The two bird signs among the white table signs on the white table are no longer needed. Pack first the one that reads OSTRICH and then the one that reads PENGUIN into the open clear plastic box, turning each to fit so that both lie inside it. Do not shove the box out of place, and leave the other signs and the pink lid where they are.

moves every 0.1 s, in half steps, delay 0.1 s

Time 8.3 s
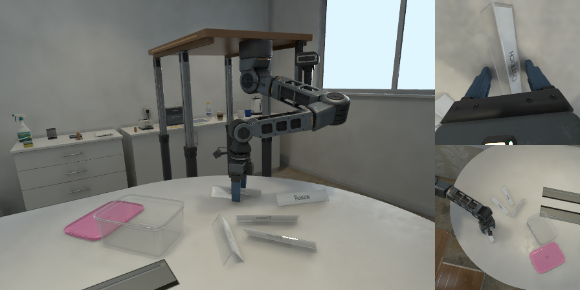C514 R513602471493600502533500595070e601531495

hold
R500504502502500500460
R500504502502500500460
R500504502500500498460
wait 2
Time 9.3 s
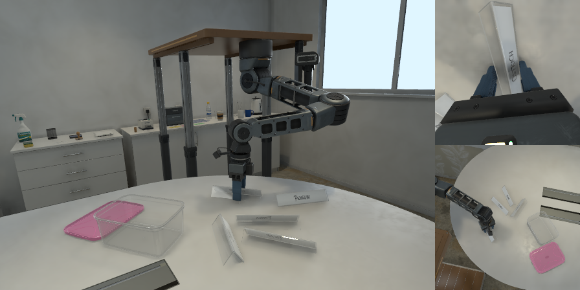C514 R513602471494600502533500595047e601531495

R499504504502500500490
R499504504502500500490
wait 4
R499484504
R499460502
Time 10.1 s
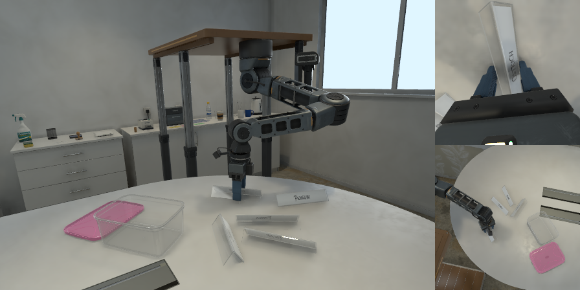C514 R513602471494600502533500595047e601531495

R496428499e504460491
R488408495e500446484
R468406481e476446469
R446418466500500500500e452458458
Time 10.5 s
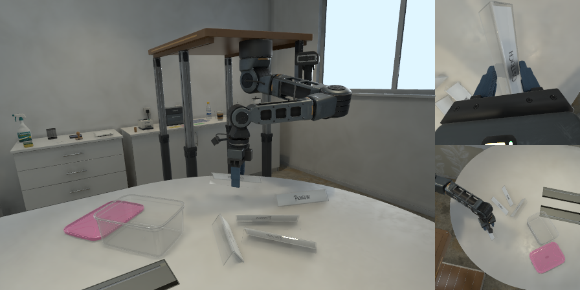C514 R511587470494600502533500595047e601524493

R428438452e432466451
R416456445e415476449
R410474440498502500500e412484454
R410484440e407490460
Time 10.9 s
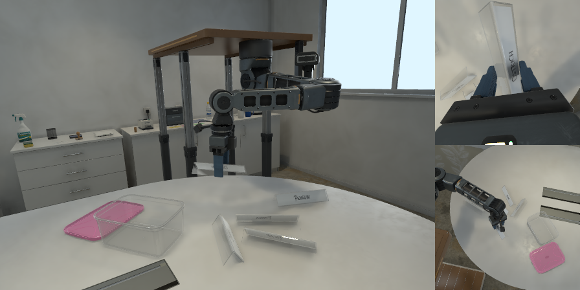C514 R496576459494600503533499594047e588517483

R410492440498502500500e404492465
R408494439e401492469
R410496438e401496476
R410498438e396498481
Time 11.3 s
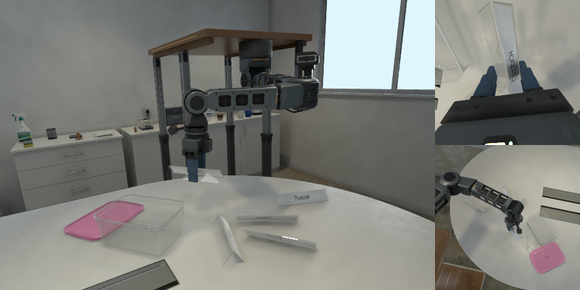C514 R478575446495600503534499594047e567515475

R410498438498502500500e391498486
R410498438e386492492
R412496438498502500500
R412496440
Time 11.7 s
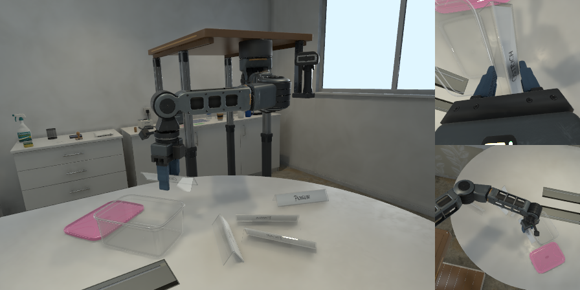C514 R459575432495600503535499594047e544513472

R415496443
R420498446
R440498458498502500500
R460498473
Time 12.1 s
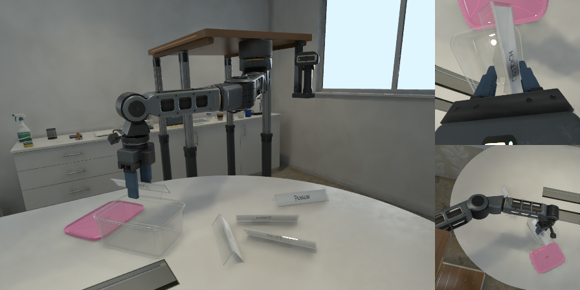C514 R442575420495600504535499593047e516512476

R482496486
hold
R504496499
R502496501498500500500
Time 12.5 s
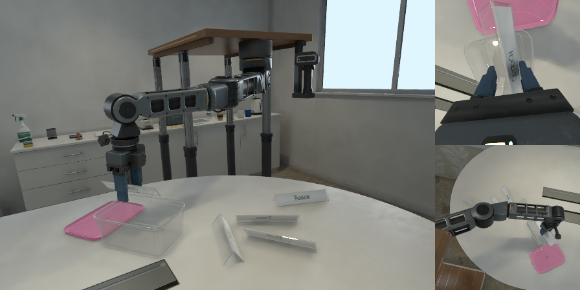C514 R438575417495600503536499593047e504512480

hold
hold
hold
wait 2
R505494503
